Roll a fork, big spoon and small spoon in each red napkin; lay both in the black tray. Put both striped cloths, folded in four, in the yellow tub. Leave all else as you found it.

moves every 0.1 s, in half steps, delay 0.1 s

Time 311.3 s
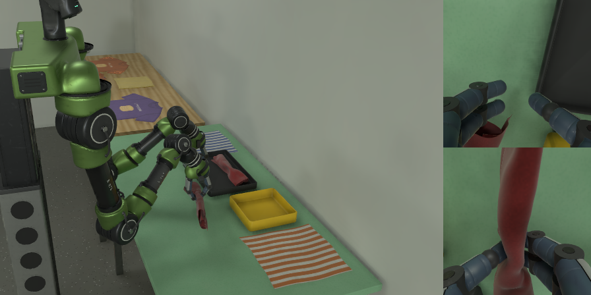C525 R484728627500600500406500467000t500487645i512501646m488501647e425713558 L479723678500600500590500544024t500521645i512480647m488480647e394714650

B500507500
B500508500
B501508500
B501509501
B500510501
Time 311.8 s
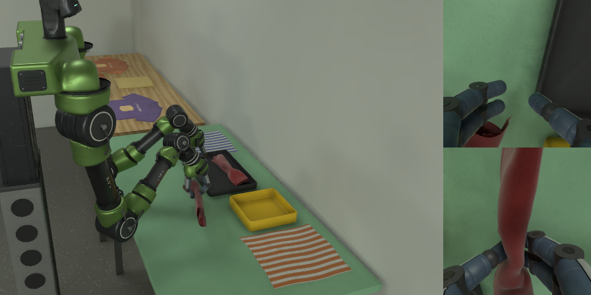C525 R483728630500600500406500467000t500487645i512501646m488501647e424713561 L478723682500600500590500544024t500521645i512480647m488480647e393714653

B500511500
B500511500
B501511500
B500511501
B500510500
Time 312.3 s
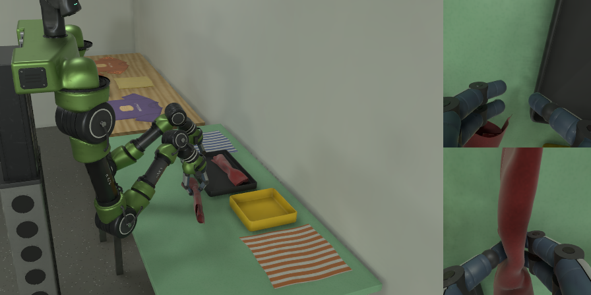C525 R481728636500600500406500467000t500487645i512501646m488501647e422713567 L476723687500600500590500544024t500521645i512480647m488480647e391714659

B500509500
B501509500
B500508501
B500506500
B500505500
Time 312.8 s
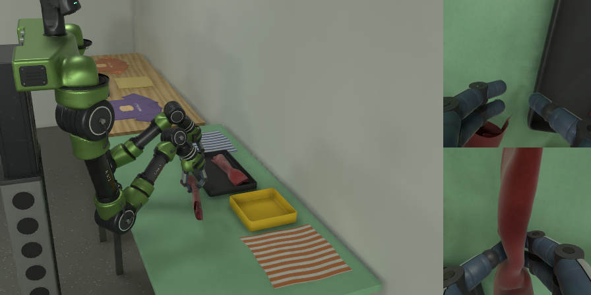C525 R480728640500600500406500467000t500487645i512501646m488501647e421713571 L475723692500600500590500545024t500521645i512480647m488480647e389714663

hold
B500502500
hold
B500502500
B500503501
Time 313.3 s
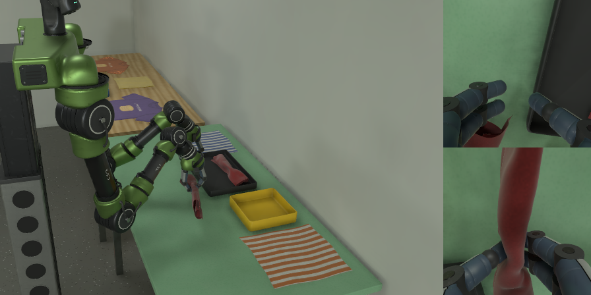C525 R479728642500600500406500467000t500487645i512501646m488501647e420713573 L474723693500600500590500544024t500521645i512480647m488480647e389714665

B500504500
B500505500
B500507500
B501509501
B501510500
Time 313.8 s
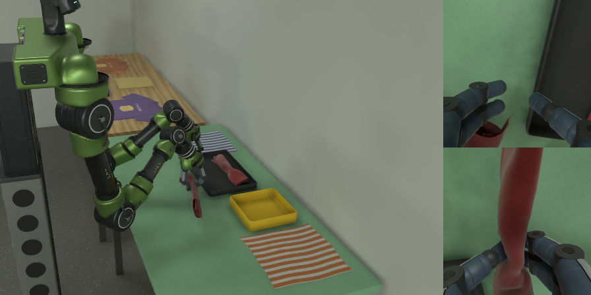C525 R478728644500600500406500467000t500487645i512501646m488501647e420713575 L473723695500600500590500545024t500521645i512480647m488480647e388714667

B500510500
B500510500
B500510501
B500511501
B500511500
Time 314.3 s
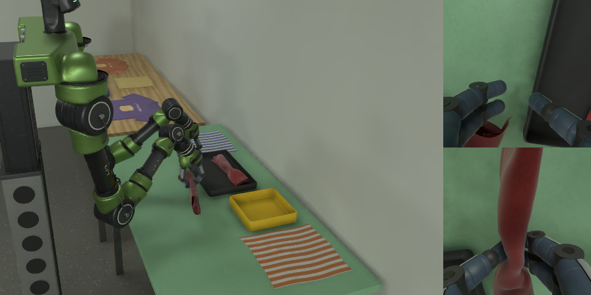C525 R477728649500600500406500467000t500487645i512501646m488501647e418713580 L472723701500600500589500545024t500521645i512480647m488480647e386714672

B501511500
B501510500
B500509501
B500507500
B500506500
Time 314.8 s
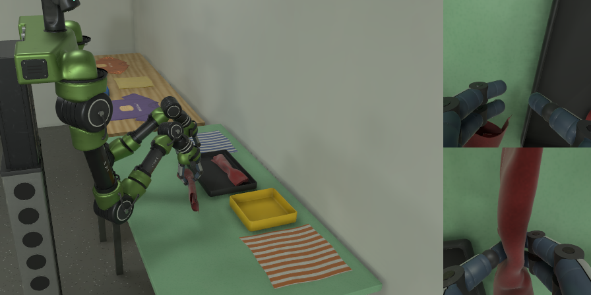C525 R475728655500600500406500466000t500487645i512501646m488501647e417713585 L470723706500600500589500545024t500521645i512480647m488480647e385714677

B500505500
B500504500
B500503500
hold
hold
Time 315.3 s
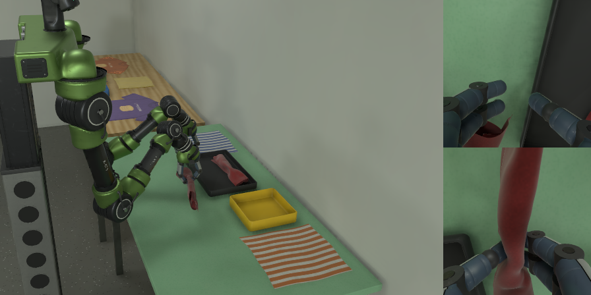C525 R474728657500600500406500466000t500487645i512501646m488501647e416713587 L469723708500600500589500545024t500521645i512480647m488480647e384714679

B500502500
B500504500
B501506500
B501507500
B500508501
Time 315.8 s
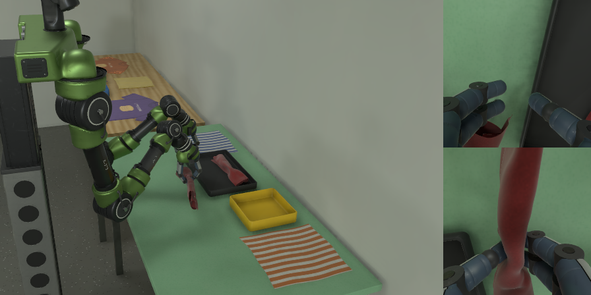C525 R474728658500600500406500466000t500487645i512501646m488501647e415713589 L469723709500600500589500545024t500521645i512480647m488480647e383714681

B500509501
B500510500
B500510500
B500510500
B501511501
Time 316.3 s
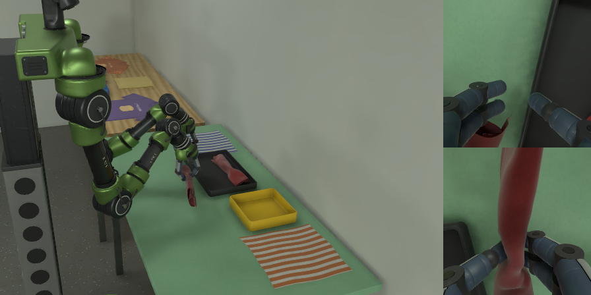C525 R472728663500600500406500466000t500487645i512501646m488501647e414713593 L467723714500600500589500545024t500521645i512480647m488480647e382714685

B501511500
B500511500
B500510500
B500509501
B500508501
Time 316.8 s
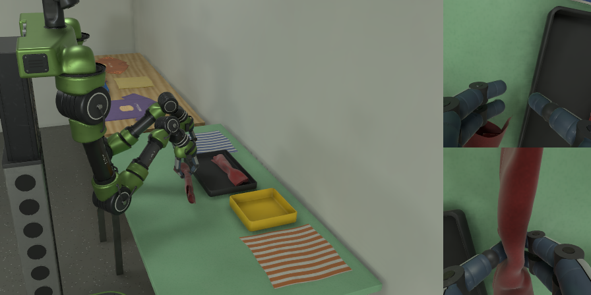C525 R471728669500600500406500466000t500487645i512501646m488501647e412713600 L465723720500600500589500545024t500521645i512480647m488480647e380714691

B500507500
B500506500
B500505500
hold
B501502500
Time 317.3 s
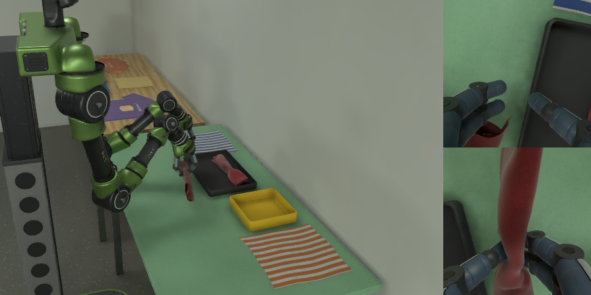C525 R469728672500600500406500466000t500487645i512501646m488501647e411713602 L464723723500600500589500545024t500521645i512480647m488480647e379714694

hold
B500502500
B500503500
B500504500
B500506500
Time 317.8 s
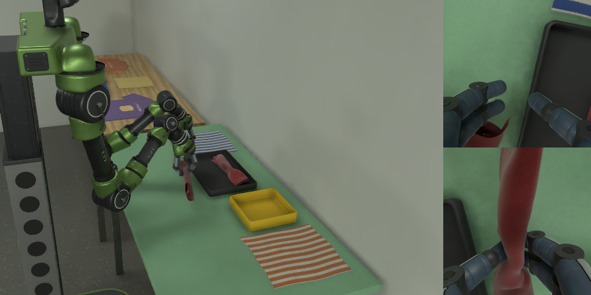C525 R469728672500600500406500466000t500487645i512501646m488501647e411713603 L464723724500600500589500545024t500521645i512480647m488480647e379714695

B500507500
B500509500
B500509501
B500510501
L498498498 B501510500
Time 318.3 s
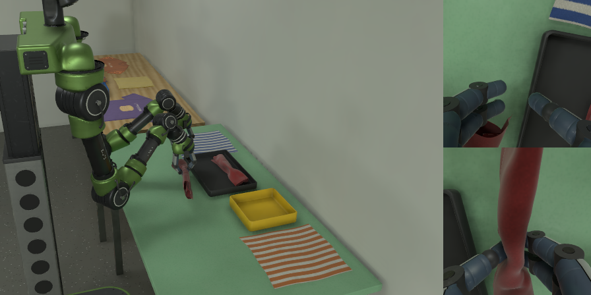C525 R468728676500600500406500466000t500487645i512501646m488501647e410713607 L462723728500600500589500545024t500521645i512480647m488480647e377714698

B501511500
B500511500
B500511500
B500510500
B500510501
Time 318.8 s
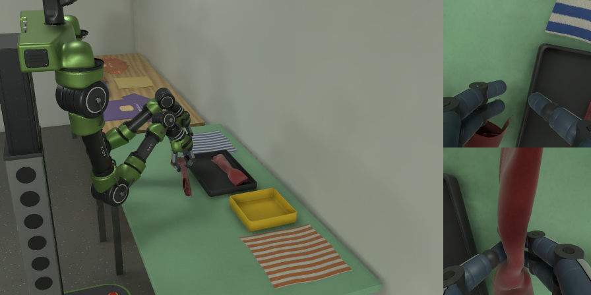C525 R466728682500600500406500466000t500487645i512501646m488501647e408713612 L461723733500600500589500545024t500521645i512480647m488480647e376714703

B500509501
B501508500
B501507500
B500506500
B500504500
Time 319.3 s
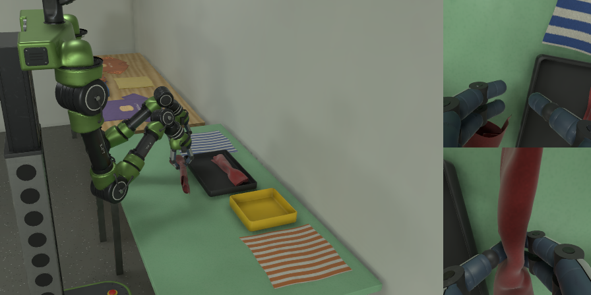C525 R465728686500600500406500466000t500487645i512501646m488501647e407713616 L459723737500600500589500545024t500521645i512480647m488480647e374714708

B500502500
hold
B500501500
B500502500
B500504500
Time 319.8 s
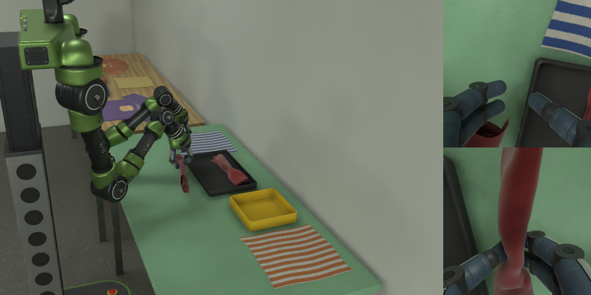C525 R464728687500600500406500466000t500487645i512501646m488501647e406713617 L459723738500600500589500545024t500521645i512480647m488480647e374714709

B500506500
B500508500
B500509500
B500509501
B501510501
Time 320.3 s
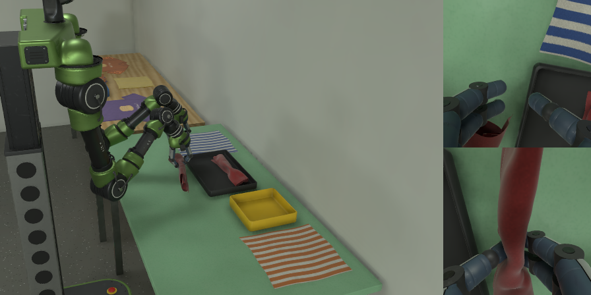C525 R463728690500600500406500466000t500487645i512501646m488501647e405713620 L458723741500600500589500545024t500521645i512480647m488480647e373714712

B501510500
B500511500
B500511500
B500511501
B500509500
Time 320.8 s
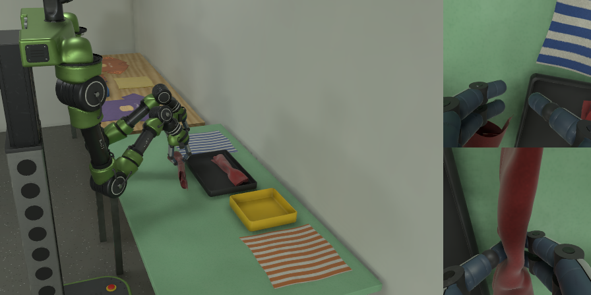C525 R462728695500600500406500466000t500487645i512501646m488501647e404713626 L456723747500600500589500546024t500521645i512480647m488480647e371714717

B500508500
B501507500
B501507501
B500505500
B500503500
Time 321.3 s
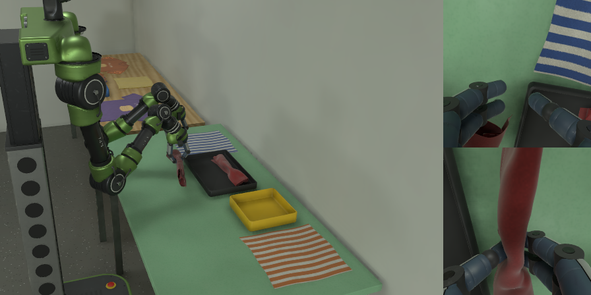C525 R460728700500600500406500466000t500487645i512501646m488501647e402713630 L454723751500600500589500546024t500521645i512480647m488480647e369714721

hold
hold
hold
hold
hold
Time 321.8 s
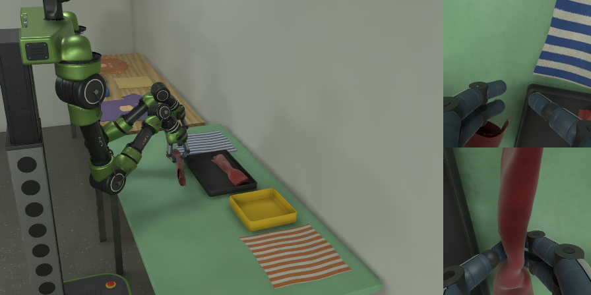C525 R460728700500600500406500466000t500487645i512501646m488501647e402713630 L454723752500600500589500546024t500521645i512480647m488480647e369714722

hold
hold
hold
R504498502
R512500505500498500500
R519500508
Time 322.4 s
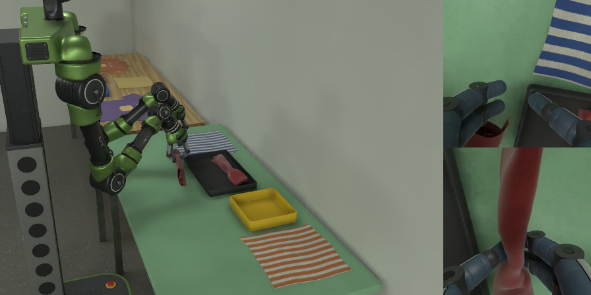C525 R460728700500600500406500466000t500487645i512501646m488501647e402713630 L454723752500600500589500546024t500521645i512480647m488480647e369714722

R521502508500496500500
R521502510
R521502510502496500500
R523504512502496500500
R525504510500496500500
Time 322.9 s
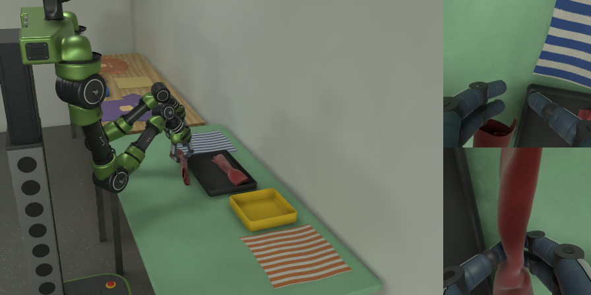C525 R464728702500600500407500464000t500487645i512501646m488501647e404712633 L454723752500600500589500546024t500521645i512480647m488480647e369714722

R527506512500496500500
R527506512500494500500
R529508514
R529510514502494498500
R531512513502494498500
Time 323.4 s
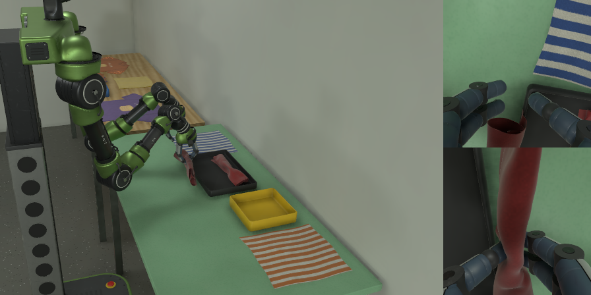C525 R470730705499600500408499461000t500487645i512501646m488501647e407711635 L454723752500600500589500546024t500521645i512480647m488480647e369714722

R531514515502494498500
R531516515500494500500
R531516515500494500500
R533516515
R533516515
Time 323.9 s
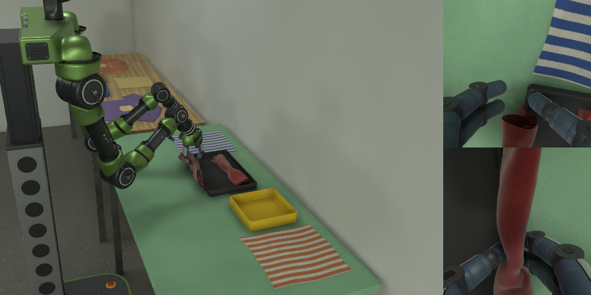C525 R476733708500600500410500457000t500487645i512501646m488501647e410710638 L454723752500600500589500546024t500521645i512480647m488480647e369714722

R533518515
R531518513500498500500
R531518513
R529518514
R529516514
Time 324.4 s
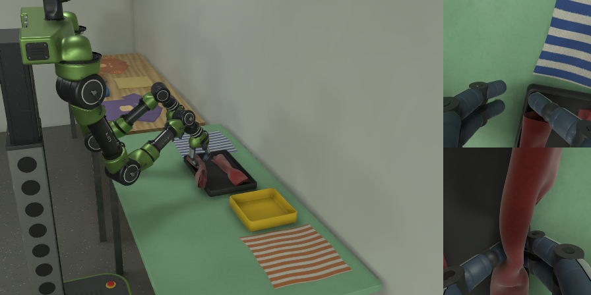C525 R483737711500600500410499456000t500487645i512501646m488501647e414708641 L454723752500600500589500546024t500521645i512480647m488480647e369714722

R527514512
R525514512
R523512510
R523510510
R523510510
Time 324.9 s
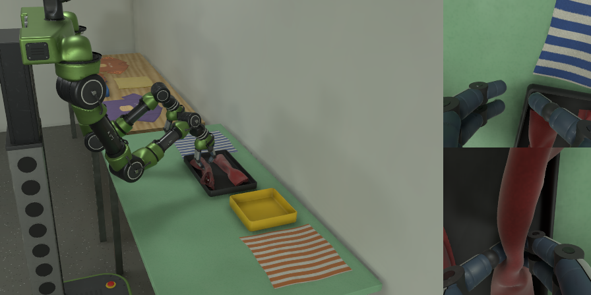C525 R489741714500600499411499455000t500487645i512501646m488501647e418706643 L454723752500600500589500546024t500521645i512480647m488480647e369714722

R521510508
R519510508
R519508508502500498500
R517508507
R512504505
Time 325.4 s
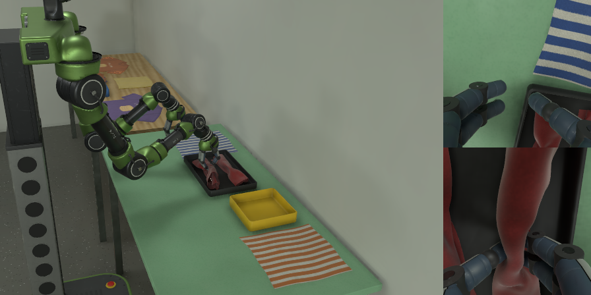C525 R493743716500600500411500455000t500487645i512501646m488501647e420705646 L454723752500600500589500546024t500521645i512480647m488480647e369714722

hold
hold
hold
hold
hold
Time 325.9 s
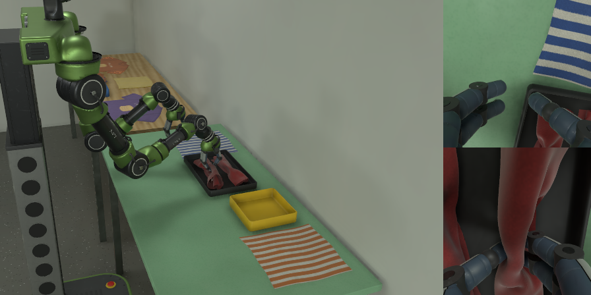C525 R495744717500600500411500455000t500487645i512501646m488501647e421704646 L454723752500600500589500546024t500521645i512480647m488480647e369714722

R498500498
R500502498500498500500
R500504500
R502506500
R502506500500498500500
R502506500
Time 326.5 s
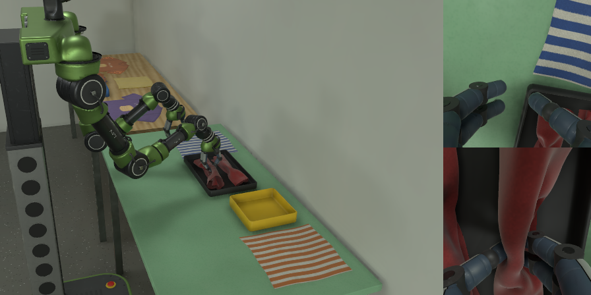C525 R495744717500600500411500455000t500487645i512501646m488501647e421704646 L454723752500600500589500546024t500521645i512480647m488480647e369714722

R502506500
R502506500500498500500
hold
R500502498
hold
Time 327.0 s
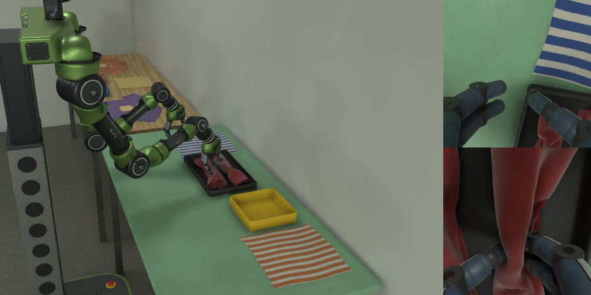C525 R496746717500600500411500454000t500487645i512501646m488501647e422704646 L454723752500600500589500546024t500521645i512480647m488480647e369714722

hold
hold
hold
hold
R498500498t500512494i500494496m500491495
Rt500499498i500509500m500508499
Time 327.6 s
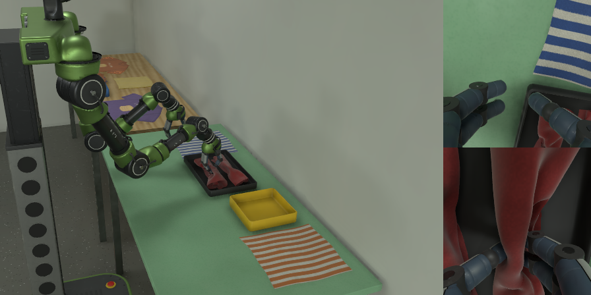C525 R496746717500600500411500453000t500487645i512501646m488501647e422704646 L454723752500600500589500546024t500521645i512480647m488480647e369714722

Rt500486500i500524501m500523500
Rt500482502i500525501m500527501
Rt500484502i500523501m500523501
Rt500492501i500517500m500512500
Ri500512500m500506500
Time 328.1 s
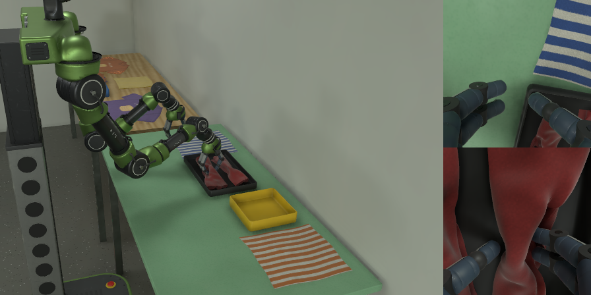C525 R496746717500600500412500453037t500471645i512525646m488525647e422704646 L454723752500600500589500546024t500521645i512480647m488480647e369714722

Ri500508499m500502500
hold
Ri500502500
Ri500500501
Ri500499501
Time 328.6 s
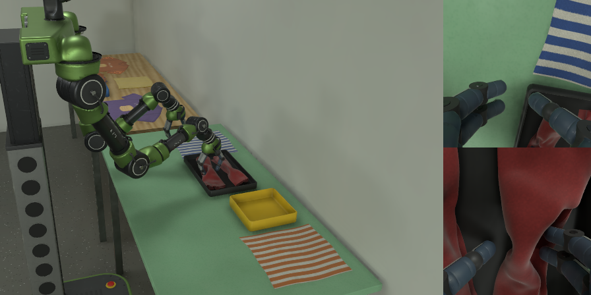C525 R496746717500600500412500453048t500468646i512536646m488531647e422704646 L454723752500600500589500546024t500521645i512480647m488480647e369714722

Ri500498501
Ri500498501
Ri500497501
Ri500497500
Ri500497500
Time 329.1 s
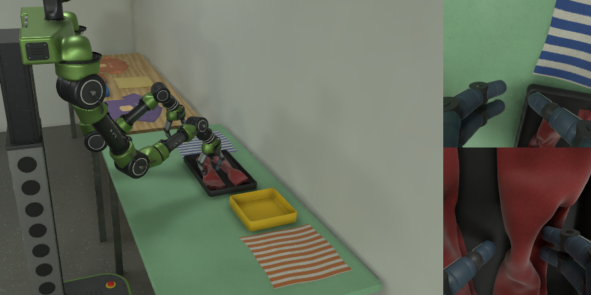C525 R496746717500600500412500453046t500468646i512533647m488531647e422704646 L454723752500600500589500546024t500521645i512480647m488480647e369714722

hold
hold
hold
hold
R498488498t500498500i500502500m500502500
R496478496
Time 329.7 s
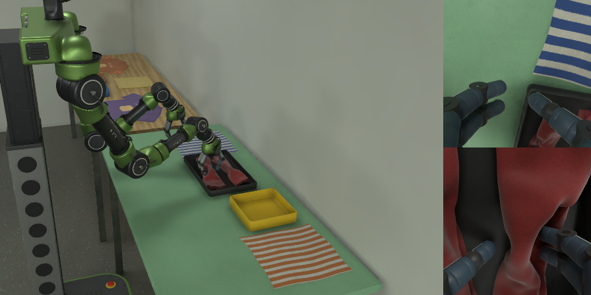C525 R496746717500600500412500453045t500468646i512530647m488531647e422704646 L454723752500600500589500546024t500521645i512480647m488480647e369714722

R496466496
R496460496500502502500
R496454496500504502500
R496450496500506500500t500501500i500499500m500499500
R494448495500506500500
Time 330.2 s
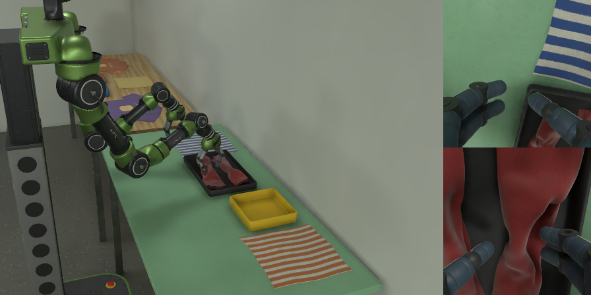C525 R495740717500600500411500454048t500467646i512532647m488532647e422703647 L454723752500600500589500546024t500521645i512480647m488480647e369714722

R491446491500506500500t500503500i500497500m500497500
R485446483t500505499i500496499
R480448478500504500500t500503500i500496500m500497500
R473452470500504500500t500503499i500497499m500497499
R471458466500504500500t500508499i500494499m500493499
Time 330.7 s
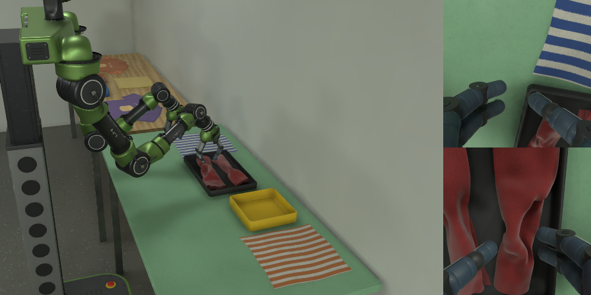C525 R493730715500600500410500457041t500471645i512528646m488529647e422703647 L454723752500600500589500546024t500521645i512480647m488480647e369714722

R471464464500504500500t500504500i500496500m500495500
R471470464500504500500t500503501i500496501m500496501
R473474466t500500501i500500501m500500501
R475480468t500505499i500497499m500497499
R482484477498502500500t500502500i500498500m500497500
